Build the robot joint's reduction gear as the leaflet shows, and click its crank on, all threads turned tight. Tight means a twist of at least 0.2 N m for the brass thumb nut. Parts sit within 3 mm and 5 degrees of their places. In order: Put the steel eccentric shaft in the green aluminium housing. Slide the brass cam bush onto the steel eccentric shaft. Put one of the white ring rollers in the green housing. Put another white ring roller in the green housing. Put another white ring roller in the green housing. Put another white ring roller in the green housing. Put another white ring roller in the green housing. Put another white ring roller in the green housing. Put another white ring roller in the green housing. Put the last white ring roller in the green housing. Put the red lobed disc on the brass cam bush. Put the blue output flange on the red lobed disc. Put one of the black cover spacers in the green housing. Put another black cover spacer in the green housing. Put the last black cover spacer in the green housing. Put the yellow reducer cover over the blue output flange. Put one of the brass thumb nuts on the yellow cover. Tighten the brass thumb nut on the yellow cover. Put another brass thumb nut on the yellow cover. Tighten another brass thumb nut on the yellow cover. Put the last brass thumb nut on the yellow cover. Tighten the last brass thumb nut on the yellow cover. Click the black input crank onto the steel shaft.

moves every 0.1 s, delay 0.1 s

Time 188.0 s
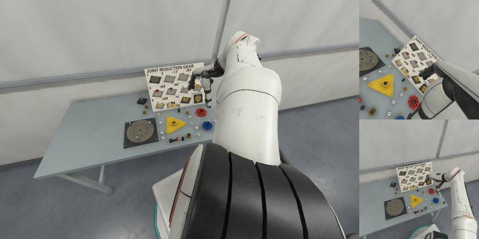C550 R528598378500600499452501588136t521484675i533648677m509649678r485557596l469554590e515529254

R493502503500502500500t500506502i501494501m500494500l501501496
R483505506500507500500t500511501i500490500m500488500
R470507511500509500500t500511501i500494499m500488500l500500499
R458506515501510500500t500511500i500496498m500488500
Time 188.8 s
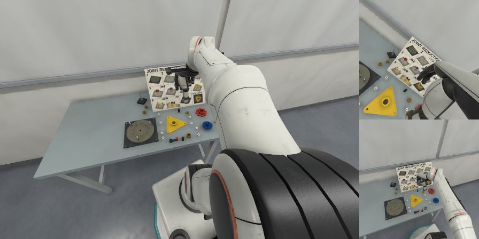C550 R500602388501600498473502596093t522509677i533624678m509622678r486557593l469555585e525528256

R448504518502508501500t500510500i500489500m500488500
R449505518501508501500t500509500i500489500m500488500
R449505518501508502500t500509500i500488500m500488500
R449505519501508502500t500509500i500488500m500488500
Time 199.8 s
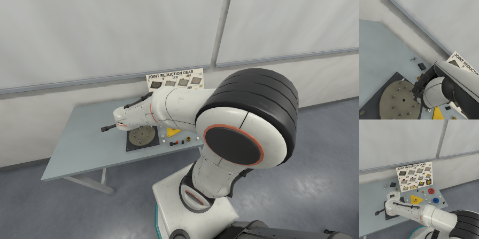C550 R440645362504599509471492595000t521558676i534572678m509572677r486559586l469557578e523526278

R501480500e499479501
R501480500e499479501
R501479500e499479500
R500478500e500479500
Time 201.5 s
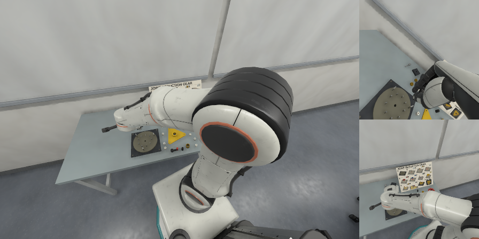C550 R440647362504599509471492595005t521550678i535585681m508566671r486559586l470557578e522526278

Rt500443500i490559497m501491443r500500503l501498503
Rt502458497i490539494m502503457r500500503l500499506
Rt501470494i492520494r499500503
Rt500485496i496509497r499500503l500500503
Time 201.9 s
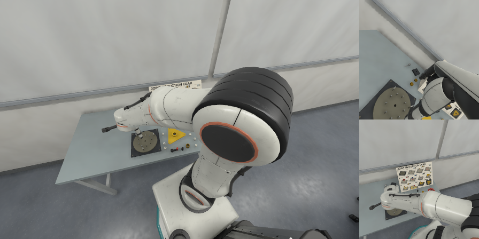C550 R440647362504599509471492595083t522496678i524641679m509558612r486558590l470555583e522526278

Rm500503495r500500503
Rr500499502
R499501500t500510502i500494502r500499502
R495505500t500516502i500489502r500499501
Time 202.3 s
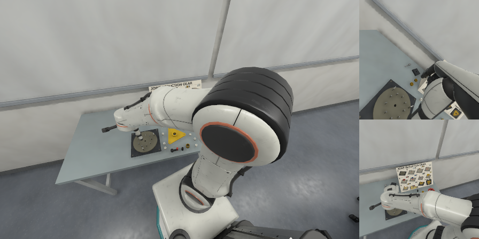C550 R440647362504599509471492595099t521484675i521648676m509562606r486558593l469555585e522526278

R493506500t500515501i500490501
Rt500510500i500490500
Rt500510500i500490500
Rt500511500i500489500
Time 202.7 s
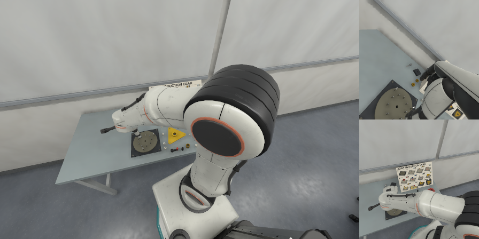C550 R438649362504599509471492595073t522503677i522633678m509562605r486557594l469555585e520526280

R501500500t500510500i500489500
R501500500t500509500i500489500
Rt500508500i500489500
Rt500508500i500489500
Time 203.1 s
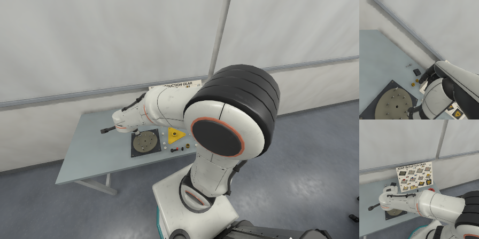C550 R438649362504599509471492595053t522516677i522618678m509562605r486557594l469555585e520526280

R499501500499499500500t500509500i500488500
R498503500499497499500t500509500i500488500
R496504500499496498500t500510500i500487500
R494505500498494497500t500510500i500488500
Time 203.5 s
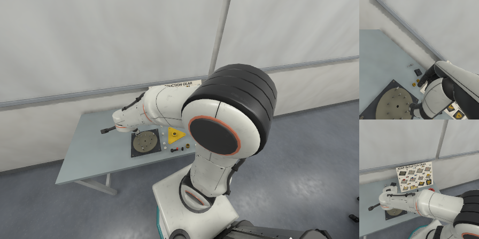C550 R437650362505600508468493595034t522527677i522602678m509562605r486557594l469555585e519526281

R492506501497493497500t500511500i500493500
R492508502497492497500t500502499i500496499
R490509502498490497500t500506498i500493498m500500498r500500497l501500498
R488509503498489497500t500500499i500499500m500500501r500500499l501500500
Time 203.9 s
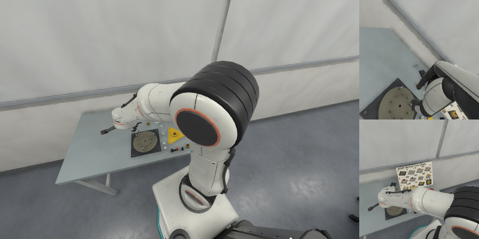C550 R433653362509599505458499591019t522536677i522593678m509562605r486557594l470555585e515526284

R486510504498488497500t500504500i500497500m500500499l501500500
R485510505498487498500t500506499i500495499m500500496r500501497l500501497
R484511507499486498500t501509499i501491498r500500496l501500496
R483511509500485499500t499498501i499503501m500500503r500500502l500500502
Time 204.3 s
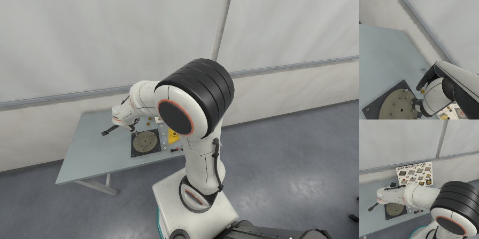C550 R426659365514599505439505579008t522544675i523585677m509562601r486557590l470556581e506528290

R482511511501484499500t499496501i499507501m500500503r500500503l500500503
R481511514502484500500t499496501i499507501m500500503r500500503l500500503
R481512517503484500500r500500501
R481512520504484501500
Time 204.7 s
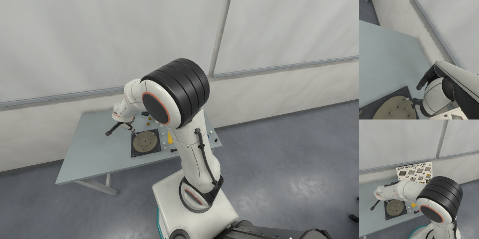C550 R418664370515598509424506564015t521540676i522592678m509562605r486557593l470556584e501531296

R481511522506485501500
R482510525508485501500
R483510527509486501500
R485509531509487502500
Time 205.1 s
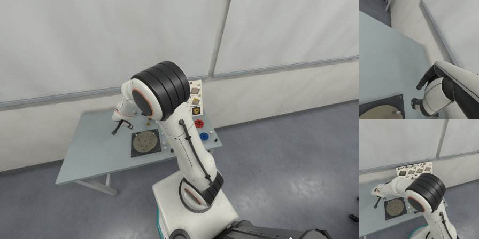C550 R408671381512597523410501543015t521540677i522592678m509562605r486557594l470555585e491537306

R487509533511487501500
R488508534512488501500
R490507535513490501500
R493507536514492500500
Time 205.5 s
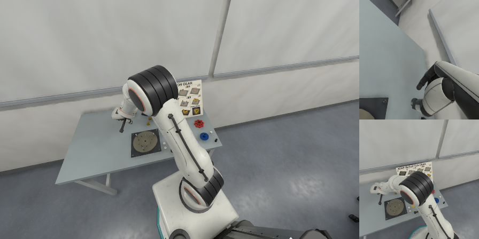C550 R402675394507593537404496528015t521540677i522592678m509562605r486557594l470555585e486542313

R496507535514492499500
R498507533514493498500
R500507532513494498500
R501506530513495498500
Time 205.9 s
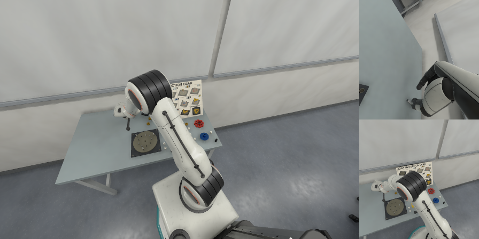C550 R400678412504582557401495514015t521540677i522592678m509562605r486557594l470555585e481550322

R503505528512496498500
R504505525511497497500
R504504522510498497500
R504503519509498497500
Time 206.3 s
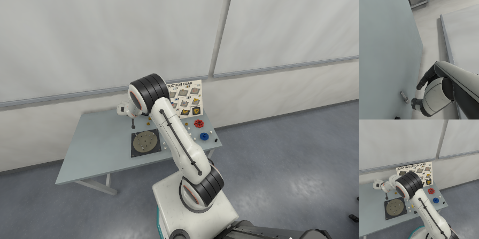C550 R400681424504572569400497509015t521540677i522592678m509562605r486557594l470555585e479556327

R505502516508499498500
R505502512506499498500
R504501509505499498500
R503500505
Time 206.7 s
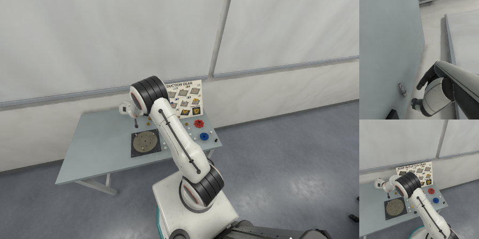C550 R402682430505566575400500507015t521540677i522592678m509562605r486557594l470555585e478559330

R501499502502500500500
hold
R501499499
hold
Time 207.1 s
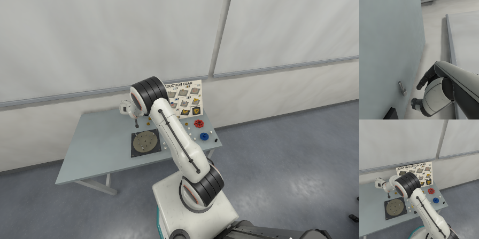C550 R402682431505564576400500507015t521540677i522592678m509562605r486557594l470555585e478559330

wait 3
R501499499
hold
hold
R501498499
hold
R501500499
R501507501500499501500
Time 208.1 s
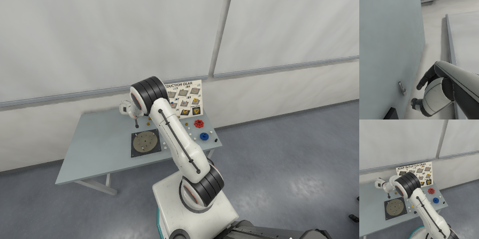C550 R402682431505564576400500507015t521540677i522592678m509562605r486557594l470555585e478559330

R502515502
R502518502500498501500
R501516502500498502500
R501512502
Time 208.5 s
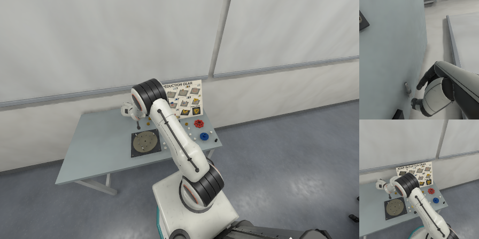C550 R402688431503564576400499505015t521540677i522592678m509562605r486557594l470555585e477563332

R502512501500499501500
R502511500
R502509500
hold
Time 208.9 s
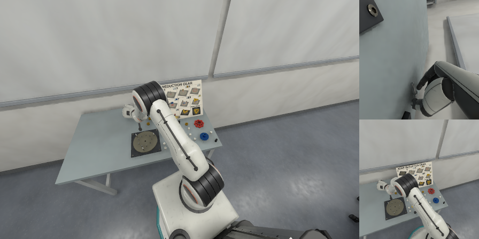C550 R402694432501564576400498504015t521540676i522592678m509562605r486557594l470555585e476567335

R501501499
hold
Rt502500500
Rt502503500i499498500
R501499499t502505500i500496500
R501498499i500496500
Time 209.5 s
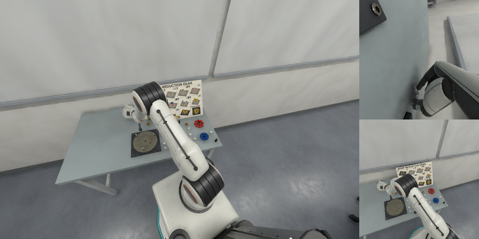C550 R402694432502564576400498504013t520542676i521590678m509561605r486557594l470555585e475567335

R501498500t502505500i501495500
R501498500t501504500i500495500
Rt501504500i500495500
Rt501504500i501495500
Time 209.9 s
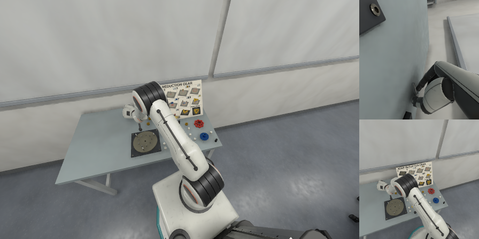C550 R402694432501565576400498504005t521547676i522585678m509561605r486557594l470555585e476567335

Rt501502499i501497499
Rt501509497i501491497m500500497r500500497l500500497
Rt502516495i502485494m500500495r500500496l501500496
Rt502518494i503483494r500500496l501501496
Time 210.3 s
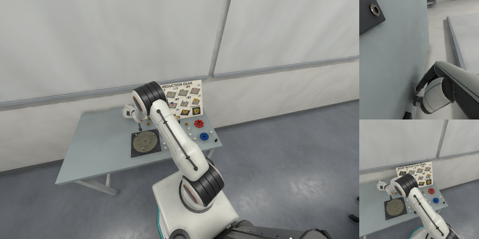C550 R402694432501565576400498504003t521548676i522583678m509562603r486557592l470555583e476567335

Rt502518494m500500495r500500496l501501496
Rm500500496r500500496l501501496
Rm500500496r500501496
R501495499t502517495m500500496r500501496l500501497
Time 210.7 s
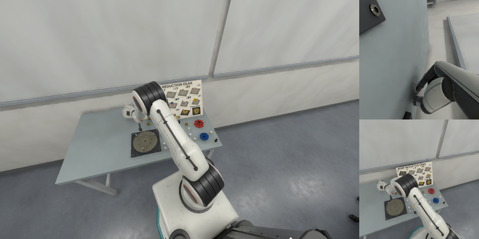C550 R402694432501564576400498504002t521549676i523582678m509562597r486557586l470557578e476567335

R501492499m500500496r499501496l500501497
R501488500m500500496r499501496l500501497
R501486500m500501496l500501497
R501483500r500502498l500501498
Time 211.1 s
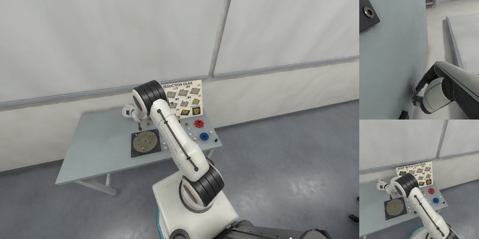C550 R402689432501564577400497504002t521549676i523582678m510562591r486558581l469558573e477564334

R501484499m500502498l500501499
R501489500
R501495500r499502499
hold
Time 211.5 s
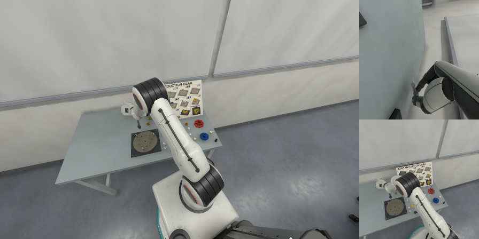C550 R402685432501565576400498504003t521549676i523582678m510564589r486561580l469559572e478562333

hold
R501495499495498501500
R502492498491496501500
R503490498490496501500
R505492497491497500500
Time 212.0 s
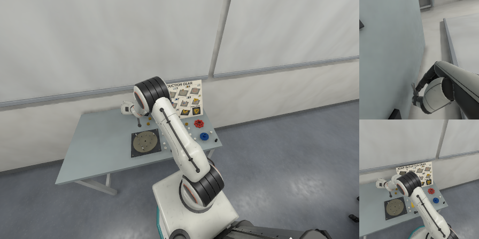C550 R402684431498570571400497500003t521549676i523582678m510564589r485561580l469559572e481560333

R505492496491497500500
R505491495492498500500
R506491494492498500500
R506492493492498500500
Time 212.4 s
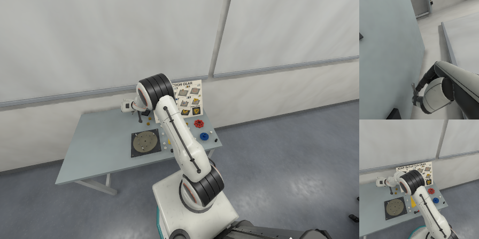C550 R403681429496578563400497497003t521549676i523582678m510564589r485561580l469559572e483558333

R506492492492498500500
R507491490491497500500
R509491488489497500500
R511490485488498500500
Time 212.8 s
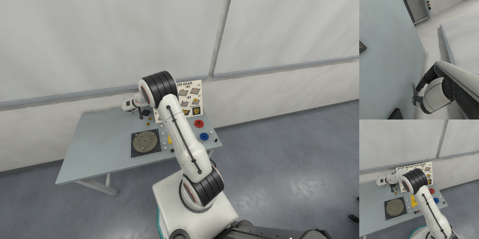C550 R406678425494585552400497493003t521549676i523582678m510564589r485561580l469559572e488554332

R513487480486498499500
R516486475484497499500
R519485471482498498500
R521487467481499498500
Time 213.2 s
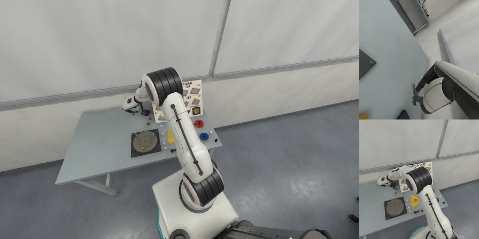C550 R410674417493593536400496491003t521549676i523582678m510564589r485561580l469559572e491551330

R522487465481500498500
R522489463481500498500
R522491463480501498500
R522494463480503499500
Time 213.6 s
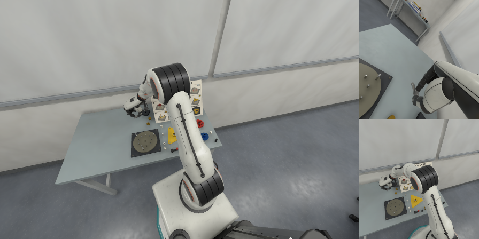C550 R419669401496599511400497491003t521549676i523582678m510564589r485561580l469559572e496546327

R521496464481504499500
R520498466481505499500
R519501469481505500500
R518504470481506501500
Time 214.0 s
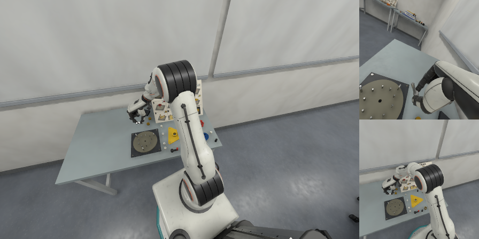C550 R429667385497599484400497499003t521549676i523582678m510564589r485561580l469559572e500544326

R517507473482507501500
R516510476482508501500
R514512480483508502500
R512513483483508503500
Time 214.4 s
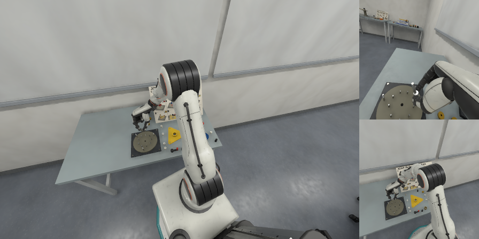C550 R436671371492590456401497512003t521549676i523582678m510564589r485561580l469559572e503546330

R510514487484509503500t503518494
R509517490485509503500
R506520494489506503500
R503521497493504502500
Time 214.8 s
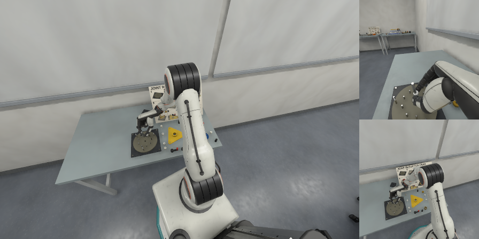C550 R439676365483579441403497524003t522549676i523582678m510564589r485561580l469559572e504550336

R501513498
R501504499
hold
hold
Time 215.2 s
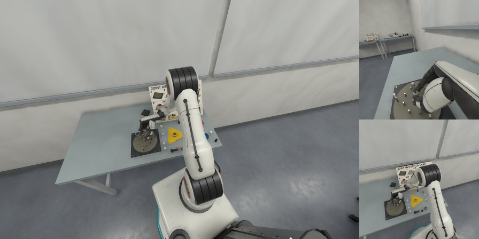C550 R440682364479574436404497528003t522549676i523582678m510564589r485561580l469559572e504555340

R500503500499500500500
R499508500
R500508500499501500500
R500505500
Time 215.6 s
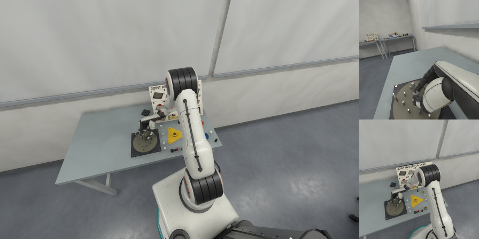C550 R440684364479574436404497528003t522549676i523582678m510564589r485561580l469559572e504557342

R501504500
R501505499
R501503499
hold
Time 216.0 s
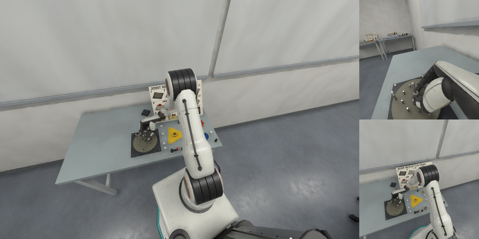C550 R440686364479573436404497529003t522549676i523583678m510564589r485561580l469559572e503558343

hold
R501501499
R500502499
R501503499
R501503499
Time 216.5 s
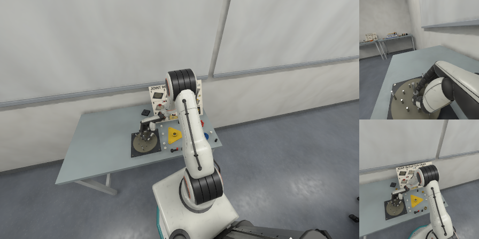C550 R439687364479574436404497529003t522549676i523583678m510564589r485561580l469559572e503559343

hold
hold
hold
Rt502509498i501491498
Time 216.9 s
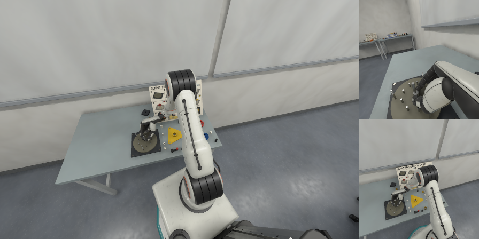C550 R440688364479573436404497529003t522549676i523583678m510564589r485561580l469559572e503559344

Rt501500500i500499500
Rt500499500i500501500
Rt500498499i500501499
Ri500501499
